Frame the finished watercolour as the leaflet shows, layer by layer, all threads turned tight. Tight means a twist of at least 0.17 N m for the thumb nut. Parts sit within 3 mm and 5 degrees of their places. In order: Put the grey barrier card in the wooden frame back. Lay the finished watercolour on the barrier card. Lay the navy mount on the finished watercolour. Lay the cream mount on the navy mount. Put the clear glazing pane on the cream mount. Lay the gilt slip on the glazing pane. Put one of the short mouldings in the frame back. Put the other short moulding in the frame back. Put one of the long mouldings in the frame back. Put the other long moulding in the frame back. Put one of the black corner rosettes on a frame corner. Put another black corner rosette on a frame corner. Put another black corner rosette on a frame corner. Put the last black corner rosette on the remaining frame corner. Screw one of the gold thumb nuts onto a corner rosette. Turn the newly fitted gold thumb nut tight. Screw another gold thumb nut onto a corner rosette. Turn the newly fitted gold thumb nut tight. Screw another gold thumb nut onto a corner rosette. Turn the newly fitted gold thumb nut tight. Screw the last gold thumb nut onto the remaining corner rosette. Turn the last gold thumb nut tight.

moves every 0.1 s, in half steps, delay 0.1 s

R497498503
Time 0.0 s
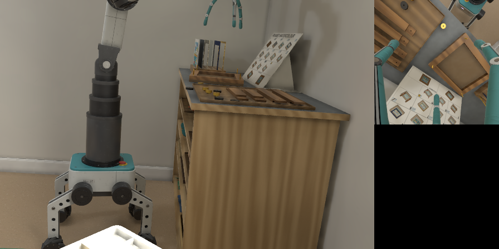C514 R544490672500600500479500598175t500404700i583548700m417548700e516431589

R494498511500494500500t500506500i495497500m505497500
R489498524500486500500t500512500i490494500m510494500
R486500535500476500500t500512500i490494500m510494500
R483500543500472500500t500511500i491495500m509495500
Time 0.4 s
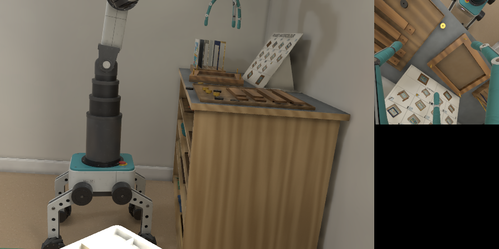C514 R543490674500600500474500597161t500413700i575543700m425543700e517431590

R485500536500476500500t500511500i490495500m510495500
Rt500511500i490495500m510495500
Rt500511500i491495500m509495500
Rt500511500i491494500m509494500
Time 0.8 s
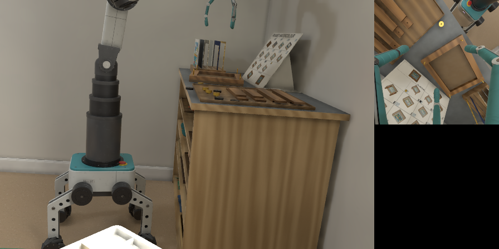C514 R541491679500600500463500593133t500427700i563537700m437537700e519431594

Rt500511500i491494500m509494500
Rt500511500i490494500m510494500
Rt500511500i490495500m510494500
Rt500511500i490494500m510494500
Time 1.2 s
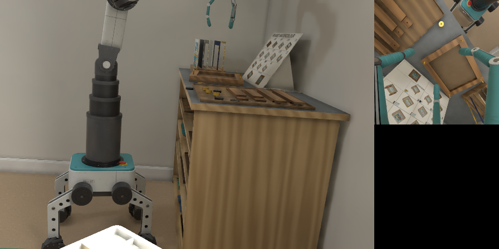C514 R541491679500600500463500593106t500442700i552530700m448530700e519431594

R496496501t500511500i490494500m510494500
R494496503t500512500i490494500m510494500
Rt500512500i490494500m510494500
Rt500512500i490494500m511494500
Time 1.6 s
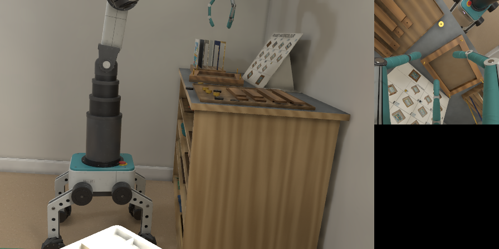C514 R541490679500600500463500593076t500457700i539523700m461522700e519431594

Rt500512500i489494500m511494500
Rt500513500i489494500m511494500
Rt500513500i489494500m511494500
Rt500513500i489494500m511494500
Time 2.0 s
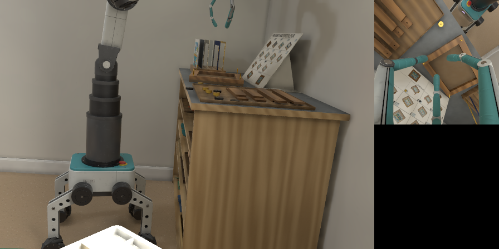C514 R541490679500600500463500593045t500473700i526515700m474515700e519431594

Rt500506500i490494500m510494500
Rt500504500i495497500m505497500
R497496503t500503499i497498499m503498499
R497496508499498499500t500502500m501499500
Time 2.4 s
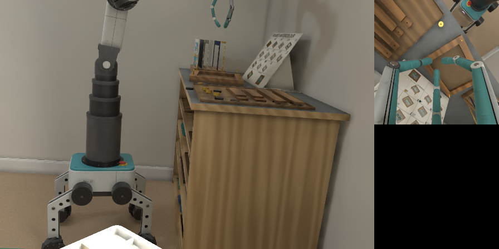C514 R541490679500600500463500593023t500482700i516509700m485509700e519430594

R498496521499490499500i499499500
R498494542499480499500e509492536
R496494566500468500500e512488554
R494492590500458500500e515484581
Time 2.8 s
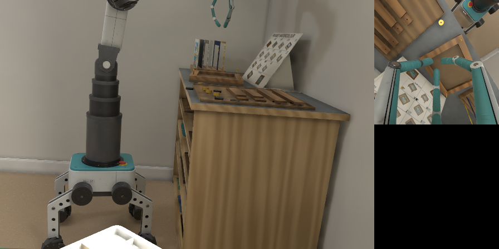C514 R541490683500600500456500590020t500484700i515508700m486508700e519430597

R489494611500448500500e516484597
R483496628500440500500e514486612
R474498642500434500500e510488625
R463500652500430500500e502490635
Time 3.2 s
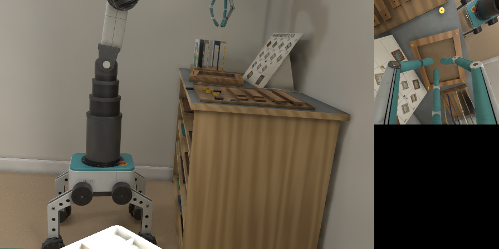C514 R539489704499600499428500569020t500484700i515508700m486508700e522426618

R455504654501428499500e494490640
R446508654501428499500e487496638
R440510646501430499500e480500631
R437514635501434499500e477508622
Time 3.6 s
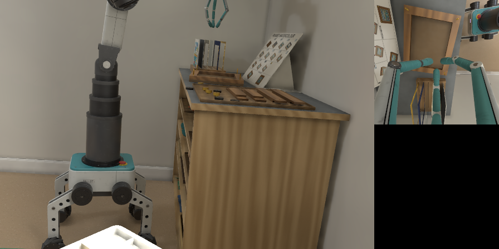C514 R533490727500600499408500539020t500484700i514508700m486508700e521424637

R439514620503442500500e475510608
R443514600503450500500e474508590
R450512579503460500500e476506571
R463508557501472499500
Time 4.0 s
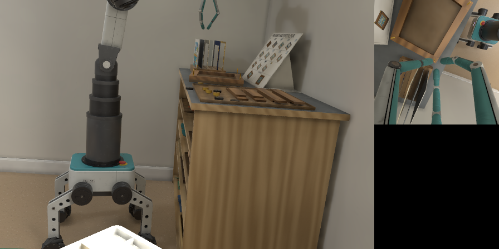C514 R523493747500600499400500506020t500484700i514508700m486508700e517425657

R476504533501484499500
R488502517
hold
hold
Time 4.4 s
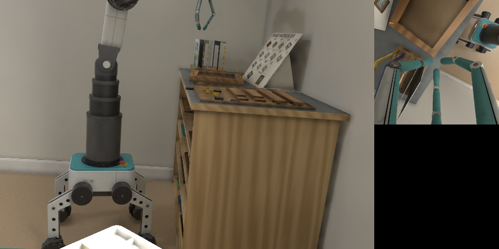C514 R520494753500600499400500496020t500484700i514508700m486508700e514426663

R497498500
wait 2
B502505500
B505516500
B509530500
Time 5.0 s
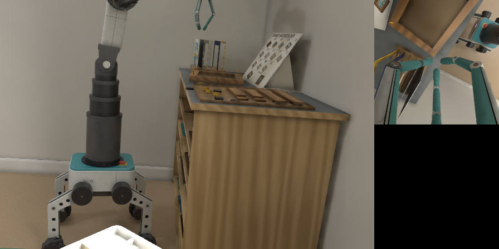C514 R520494753500600500400500496020t500484700i514508700m486508700e514426664

B513543500
B516553500
B519559500
B520562500
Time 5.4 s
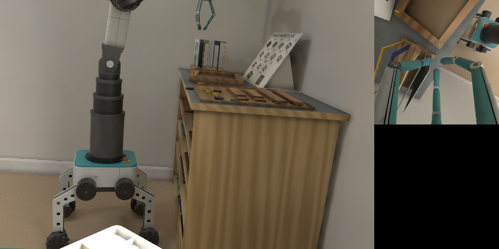C514 R521494769500600500400500496020t500484700i514508700m486508700e515426683

B520562500
B519559500
B517553500
B514544500
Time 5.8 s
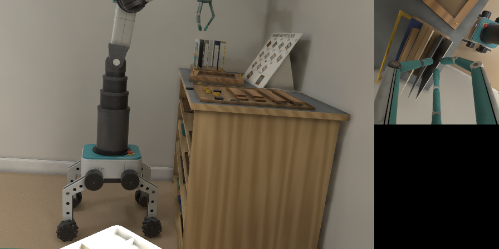C514 R523494797500600499400500496020t500484700i514508700m486508700e518426708

B510533500
B506519501
hold
hold
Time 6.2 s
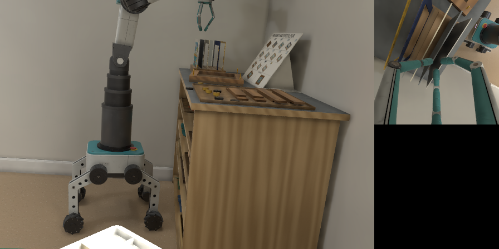C514 R524494813500600499400500496020t500484700i514508700m486508700e520425721

hold
hold
R496500507500498500500
hold
